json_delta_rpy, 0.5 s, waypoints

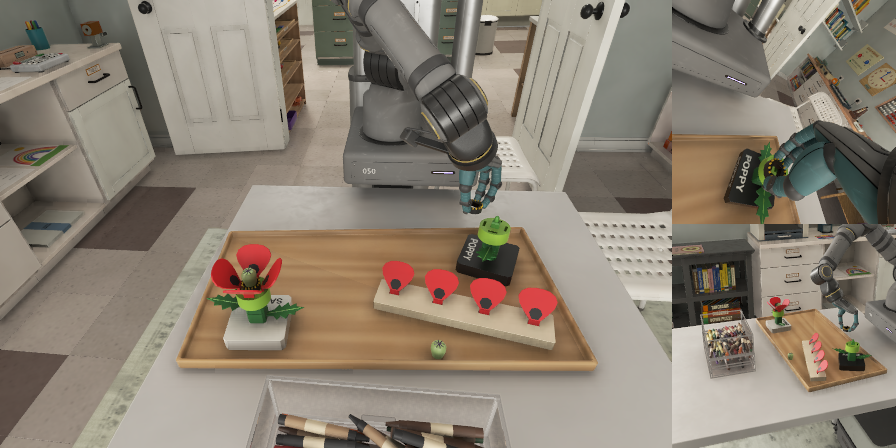R 374 143 145, 0 0 -100, -72 70 0, 21, tips 13 19 105, 18 53 105, 3 52 106. Base. Camera 951 7 518, -80 -13 -59, -13 99 -5

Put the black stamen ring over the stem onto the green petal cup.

{"arm": {"position": {"x": -7.5, "y": 41.4, "z": -8.0}, "rotation": {"roll": 0.2, "pitch": -0.1, "yaw": 14.8}, "grip": 0.08, "thumb": {"thumb_x": 0.0, "thumb_y": 16.0, "thumb_z": -4.0}, "index": {"index_x": 0.0, "index_y": -8.0, "index_z": -3.0}, "middle": {"middle_x": 1.0, "middle_y": -8.0, "middle_z": -4.0}}, "base": {"forward": -0.1, "left": 0.0, "turn_left": 0.0}}
